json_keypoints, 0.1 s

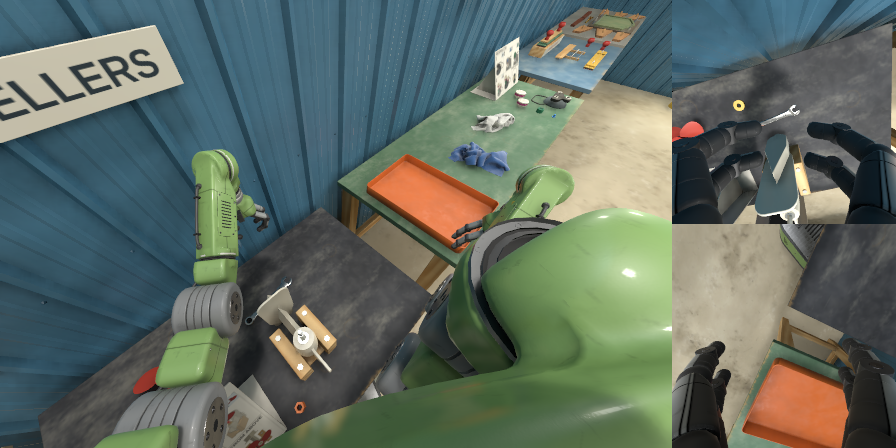R 247 -564 338, 0 0 -100, 67 74 0, 126, tips 18 -74 147, 18 74 147, -18 74 147, -18 -74 147. L 591 53 327, 0 0 -100, 7 -100 0, 44, tips 18 30 130, 18 -30 131, -18 -30 131, -18 30 131. Base. Camera 101 -32 931, 54 -24 -81, -40 -92 0
{"right": {"points": [246.8, -564.0, 457.5, 197.5, -618.3, 337.7, 295.8, -510.2, 337.3], "thumb": [18.4, -73.8, 146.7], "index": [18.4, 73.7, 146.7], "middle": [-18.4, 73.7, 146.7], "ring": [-18.4, -73.7, 146.7]}, "left": {"points": [590.4, 52.8, 446.6, 593.0, 21.0, 326.6, 588.5, 84.6, 326.6], "thumb": [18.4, 29.9, 130.4], "index": [18.4, -29.8, 130.5], "middle": [-18.4, -29.8, 130.5], "ring": [-18.4, 29.8, 130.5]}, "base": [0.0, 0.0, 0.000]}

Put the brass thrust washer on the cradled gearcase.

{"right": {"points": [246.4, -563.8, 457.7, 197.2, -618.1, 337.9, 295.4, -510.0, 337.6]}, "left": {"points": [586.9, 61.3, 433.0, 589.9, 29.7, 313.0, 584.4, 93.2, 313.0], "thumb": [18.4, 29.9, 130.9], "index": [18.4, -30.2, 130.7], "middle": [-18.4, -30.2, 130.7], "ring": [-18.4, 30.2, 130.7]}}
